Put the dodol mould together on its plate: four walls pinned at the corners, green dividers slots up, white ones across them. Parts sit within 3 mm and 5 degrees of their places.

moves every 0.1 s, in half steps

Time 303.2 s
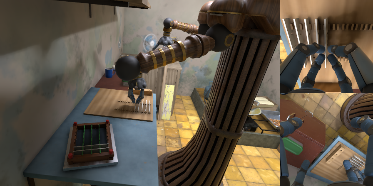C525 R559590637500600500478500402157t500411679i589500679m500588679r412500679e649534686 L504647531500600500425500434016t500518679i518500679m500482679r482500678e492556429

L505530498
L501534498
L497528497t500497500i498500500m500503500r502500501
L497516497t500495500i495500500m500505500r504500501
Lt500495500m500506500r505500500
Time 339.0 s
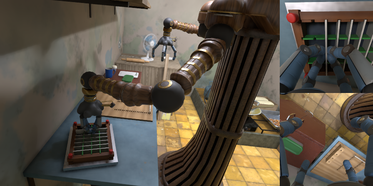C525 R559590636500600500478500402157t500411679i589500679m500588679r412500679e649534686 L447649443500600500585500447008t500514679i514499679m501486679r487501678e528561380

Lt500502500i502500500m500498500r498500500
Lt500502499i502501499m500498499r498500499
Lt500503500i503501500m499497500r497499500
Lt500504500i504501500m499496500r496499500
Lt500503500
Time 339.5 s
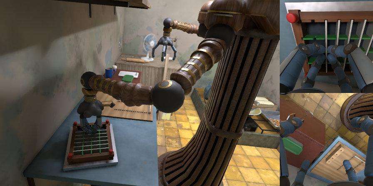C525 R559590636500600500478500402157t500411679i589500679m500588679r412500679e649534686 L447649443500600500585500447016t500518678i518500678m500483678r483501678e528561380

L500500500t500502500m500497500r497500500
hold
L503488499i501500501r498500501
L503466499
L517454516500510500500t500499500i499500500m500501500r501499500
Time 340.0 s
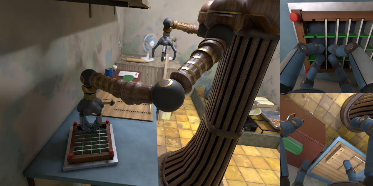C525 R559590636500600500478500402157t500411679i589500679m500588679r412500679e649534686 L447645443500600500584500446020t500519678i520500679m500480678r480501679e528560379

L544460545500528500500t500496498i494500497m500506497r506499497e493478495
L569474568500542500500t500500501i498500499m499500500r501500499e493482497
L582486583500550500500t500498499i495500498m500504498r504500498e489490504
L588496590501554498500t500496498i493500497m500506497r507500497e485496511
L588498590501556498500t500500501i502500502m500499502r499500502
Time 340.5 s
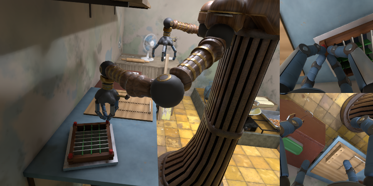C525 R559590636500600500478500402157t500411679i589500679m500588679r412500679e649534686 L467640464499600500553500415010t500515677i513500676m500486676r487500676e526556378

L588500590501556498500t500500501i501500501m500499501r499500501
L588500590501556498500t500503502i505500503m500496503r495500503
L588498590501556498500i503500501
L590498591501556498500m500498501e453496545
L588500590501556498500
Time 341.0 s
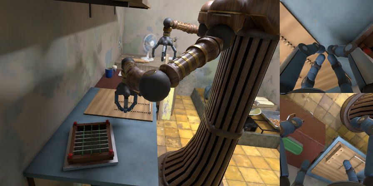C525 R559590636500600500478500402157t500411679i589500679m500588679r412500679e649534686 L488640486499600500508500400016t500518679i518500679m500482679r482500679e517556387

L589500588501556498500
L589498588501556498500
L589498588500554500500
L588500590502554501500
L588500590503556499500e444506605
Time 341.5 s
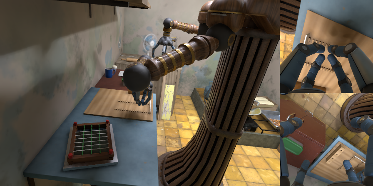C525 R559590637500600500478500402157t500411679i589500679m500588679r412500679e649534686 L515640514499600500451499413017t500518679i518500679m500482679r482500679e502558409

L584506584501554498500
L575516573501546498500
L557526555501534498500
L533532529503520499500
L515526511503508499500
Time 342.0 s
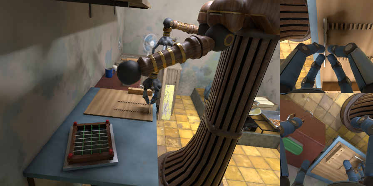C525 R559590637500600500478500402157t500411679i589500679m500588679r412500679e649534686 L530646529500600500425500434017t500518679i518500679m500482679r482500679e493562432

hold
hold
hold
hold
hold
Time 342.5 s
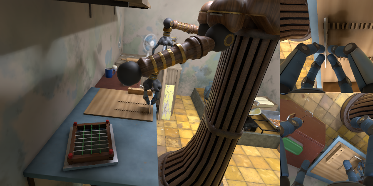C525 R559590637500600500478500402157t500411679i589500679m500588679r412500679e649534686 L530647530500600500425500434017t500518679i518500679m500482679r482500679e494563433

hold
L500500496
hold
hold
hold
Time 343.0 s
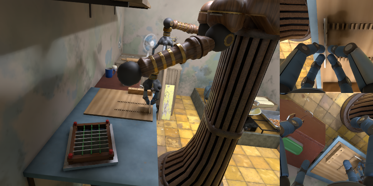C525 R559590637500600500478500402157t500411679i589500679m500588679r412500679e649534686 L530647529500600500425500434017t500518679i518500679m500482679r482500679e494563432

L504514495
L507530494
L504534495
L498528499t500497500i498500500m500503500r503500500
L498518499t500495500i495500500m500505500r505500500
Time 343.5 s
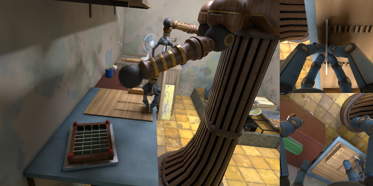C525 R559590637500600500478500402157t500411679i589500679m500588679r412500679e649534686 L530654529500600500425500434016t500518679i518500679m500482679r482500679e495566432

Lt500495500r505500500
Lt500495500i495500500m500505500r506500500
Lt500498498i497500498m500503498r503500498
Lt500496496i493500495m500508495r507500495
Lt500493495i489501493m499512493r511500493
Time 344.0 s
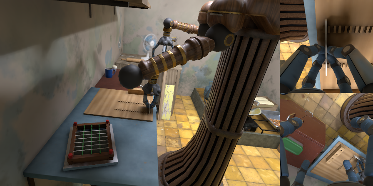C525 R559590637500600500478500402157t500411679i589500679m500588679r412500679e649534686 L530654529500600500425500434008t500514678i514499678m501486678r487501678e495566432

Li489501493m499512493r511499493
L502496496t500492496i490501494m499510494
L502478496
L500458496i490501495
L488440486499492502500i490502495
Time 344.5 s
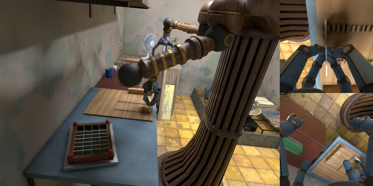C525 R559590637500600500478500402157t500411679i589500679m500588679r412500679e649534686 L529648528500600500426500433006t500513678i513499678m501487678r487501678e494564432

L471432470499482502500
L446448444500466500500e513466425
L422470423501450498500e532474399
L410486411500442500500e546486392
L409496409500440500500e552492403
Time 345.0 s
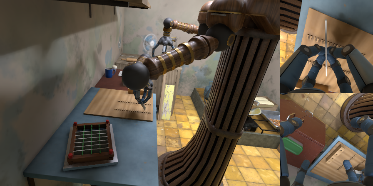C525 R559590636500600500478500402157t500411679i589500679m500588679r412500679e649534686 L510638511500600500459500409006t500513678i513499678m501487678r487501678e501557410

L408500411500440500500e552494414
L407500412500442500500
L410500411497442501500
L410500411497442501500i490503495m498510495r510498495
L408500411499442502500
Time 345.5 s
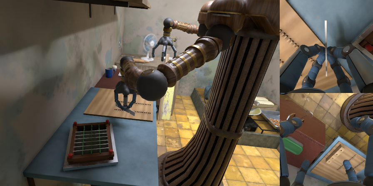C525 R559590637500600500478500402157t500411679i589500679m500588679r412500679e649534686 L484639487501600500514500401007t500513678i513499678m501487678r487501678e515557389

L408498411499440502500e535498463
L410498411499440502500e527496472
L410498411499442502500e521500481
L410500411499442502500e516504487
L411500414499442502500e509504495
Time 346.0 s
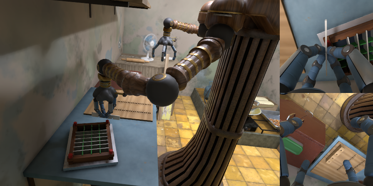C525 R559590636500600500478500402157t500411679i589500679m500588679r412500679e649534686 L461639465501600500561500421007t500513678i513499678m500487678r487501678e523557382

L418504422499448502500e502506501
L430512431499454502500i490504494m498510494r510497494e498508506
L454520454499468502500
L477524477499484502500
L492516492
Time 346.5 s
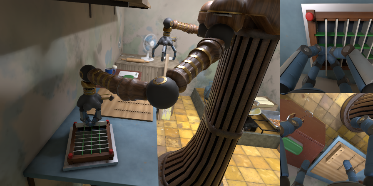C525 R559590636500600500478500402157t500411679i589500679m500588679r412500679e649534686 L445643449501600501585499448006t500513678i513500678m500487678r487500678e524559382

L500504500
hold
L502500501499500502500
L502500501
hold
hold
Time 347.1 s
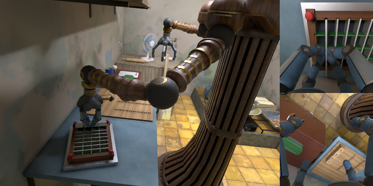C525 R559590636500600500478500402157t500411679i589500679m500588679r412500679e649534686 L445644449500600500585500448006t500513678i513500678m500487678r487500678e524560382

hold
hold
L504496502
hold
Li490505494m497510494
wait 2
L503504499
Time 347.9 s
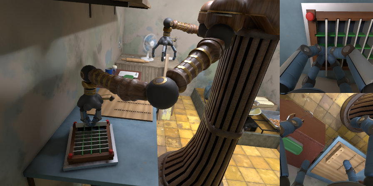C525 R559590636500600500478500402157t500411679i589500679m500588679r412500679e649534686 L445643450500600500585500448006t500513678i513500678m500487678r487500678e524560382

L503510499
L503510499
L501508498500502500500
L501508498
L503510499
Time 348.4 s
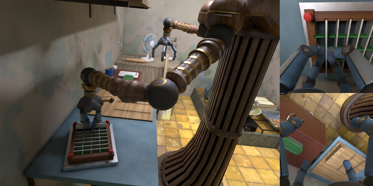C525 R559590636500600500478500402157t500411679i589500679m500588679r412500679e649534686 L445646450500600500585500447006t500513678i513500678m500487678r487500678e524561383

L503510499
L503510499
L503508499
L503506499
hold
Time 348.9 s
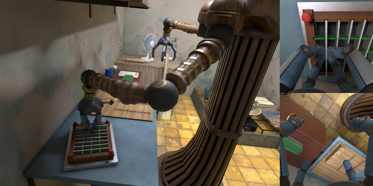C525 R559590636500600500478500402157t500411679i589500679m500588679r412500679e649534686 L445649450500600500585500447006t500513678i513500678m500487678r487501678e524563383

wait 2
Lt500496498i495503497m498505497r505498497
Lt500499500i499500500m500501500r501500500
Lt500501500i501500500m500499500r499500500
Lt500502500i502500500m500498500r498500500
Lt500502499i502501499m499498499r498500499
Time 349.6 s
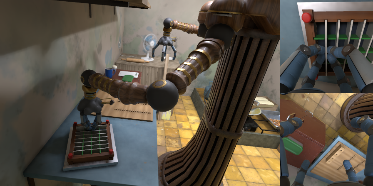C525 R559590636500600500478500402157t500411679i589500679m500588679r412500679e649534686 L445649450500600500585500447010t500515679i515499678m501485678r486501678e524563383

Lt500503500i503501500m499497500r497499500
Lt500504500i504501500m499496500r496499500
Lt500503500m500497500
Lt500502500m500498500r497500500
Lr498500501
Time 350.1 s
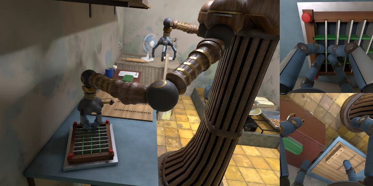C525 R559590636500600500478500402157t500411679i589500679m500588679r412500679e649534686 L445649450500600500585500447018t500519678i519500678m500481678r481500678e524563383

L501488498t500501501i501500501m500499501r498500501
L501470498m500499501
L505446498t500507500i506500500m500493500r493500500e493470491
L511422496t500512500i512500500m500488500r488500500e494458484
L523410492t500516500i516500500m500483500r483500500e502458479
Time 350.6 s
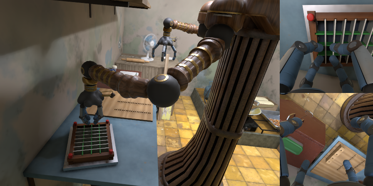C525 R559590636500600500478500402157t500411679i589500679m500588679r412500679e649534686 L446636449500600500585500447035t500528679i527500678m500473678r473500678e524557381

L540412487t500514500i516500500m500484500r485500500e517462470
L554418480m500490500e531466463
L567426476e541470459
L572434474e545472461
L570442473e543476466
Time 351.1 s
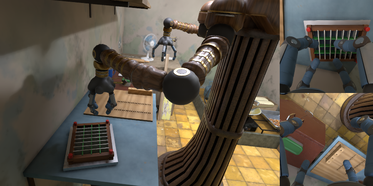C525 R559590636500600500478500402157t500411679i589500679m500588679r412500679e649534686 L462615443499600500585501447059t500539679i540500678m500461678r461500678e534547370

L559458479e539482471
L543482486
L525498491
L512502497
hold
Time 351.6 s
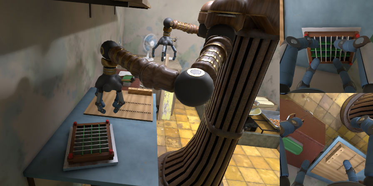C525 R559590636500600500478500402157t500411679i589500679m500588679r412500679e649534686 L470612441500600500585500447059t500539679i540500678m500461678r461500679e542546365

hold
hold
hold
hold
hold
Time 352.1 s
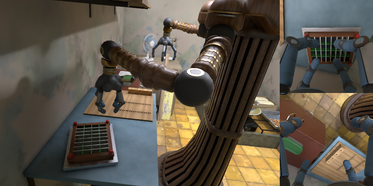C525 R559590636500600500478500402157t500411679i589500679m500588679r412500679e649534686 L470612441500600500585500447059t500539679i540500678m500461678r461500679e542545365

hold
hold
hold
hold
hold
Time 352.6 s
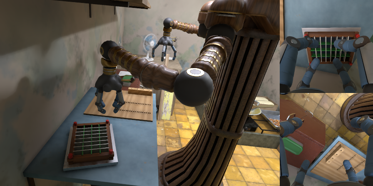C525 R559590636500600500478500402157t500411679i589500679m500588679r412500679e649534686 L470612441500600500585500447059t500539679i540500678m500461678r461500679e542545365

done
